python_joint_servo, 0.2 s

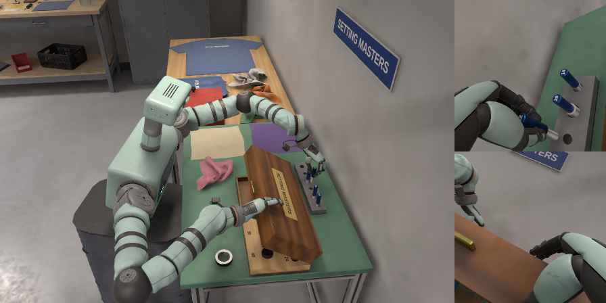R joints 67 93 -45 139 -165 36 -93, 516 -144 1012, 44 55 -71, 76 20 62, 81, tips 12 -10 103, 17 88 105, 3 90 105. L joints 103 56 -71 83 100 -73 52, 674 130 953, 0 0 -100, -93 37 0, 6, tips 12 -31 105, 17 -51 106, 3 -48 105. Torso joints 140. Base. Camera 539 -955 1847, -14 79 -60, 99 16 -2
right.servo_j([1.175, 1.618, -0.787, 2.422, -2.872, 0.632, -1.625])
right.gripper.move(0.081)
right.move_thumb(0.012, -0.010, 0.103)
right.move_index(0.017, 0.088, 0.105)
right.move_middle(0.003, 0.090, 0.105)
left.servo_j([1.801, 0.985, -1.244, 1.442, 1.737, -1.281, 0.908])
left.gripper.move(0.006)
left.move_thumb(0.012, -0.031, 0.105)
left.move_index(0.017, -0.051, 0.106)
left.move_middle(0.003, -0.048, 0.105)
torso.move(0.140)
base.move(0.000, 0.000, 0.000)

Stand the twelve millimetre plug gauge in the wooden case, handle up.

right.servo_j([1.179, 1.617, -0.789, 2.420, -2.867, 0.632, -1.630])
right.move_thumb(0.012, -0.008, 0.104)
right.move_index(0.017, 0.089, 0.104)
left.servo_j([1.832, 1.028, -1.235, 1.445, 1.799, -1.317, 0.882])
left.gripper.move(0.000)
left.move_thumb(0.015, -0.050, 0.097)
left.move_index(0.017, -0.035, 0.100)
left.move_middle(0.004, -0.043, 0.102)
